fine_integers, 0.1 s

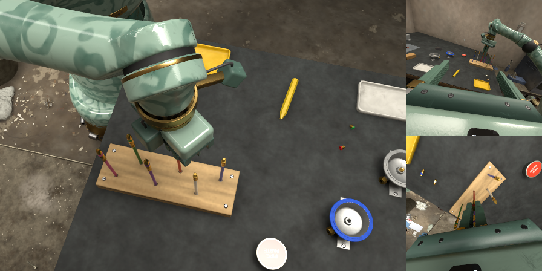R 681 -151 138, 1 0 -100, 100 6 1, 7. L 455 259 241, 67 -74 -10, -74 -67 6, 110. Camera 861 -238 627, -32 24 -92, 60 80 0
68138,-15108,13845,21477,22829,101,691,45490,25913,24052,18314,-7443,16109,11000

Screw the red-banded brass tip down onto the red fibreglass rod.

68069,-15123,13873,18872,25042,104,1391,45491,25891,24066,18314,-7448,16112,11000
